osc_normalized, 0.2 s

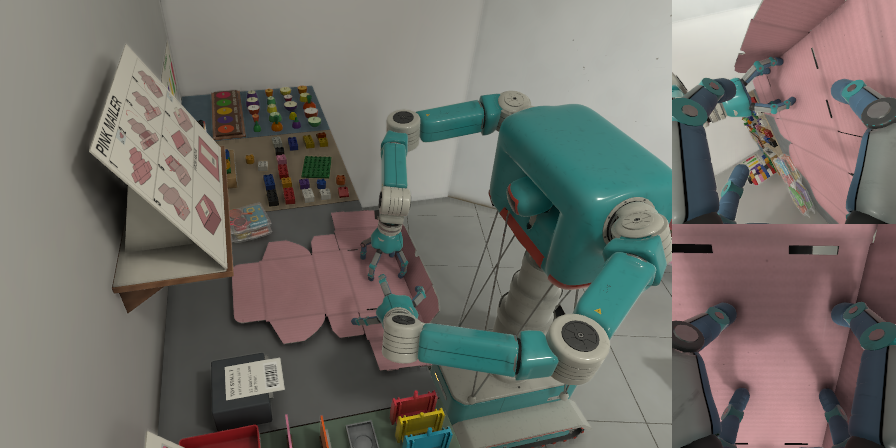R 490 -27 796, 9 0 -100, -70 71 -6, 100, tips 0 -57 123, 57 0 123, 0 57 123, -56 0 123. L 528 185 897, -24 -83 -51, -35 56 -75, 100, tips 0 57 123, 57 0 123, 0 -57 123, -98 0 106. Base. Camera 809 864 1721, -16 -75 -64, -98 21 0

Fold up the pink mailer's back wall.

[-0.003, 0.001, 0.013, -0.002, -0.232, -0.001, -0.58, 0.000, 0.000, 0.000, 0.000, 0.000, 0.000, 0.000, 0.000, 0.000, 0.000, 0.000, 0.000, 0.046, -0.002, -0.082, 0.000, 0.000, 0.000, -0.59, 0.000, 0.000, 0.000, 0.000, 0.000, 0.000, 0.000, 0.000, 0.000, 0.000, 0.000, 0.000, 0.000, 0.000, 0.000]
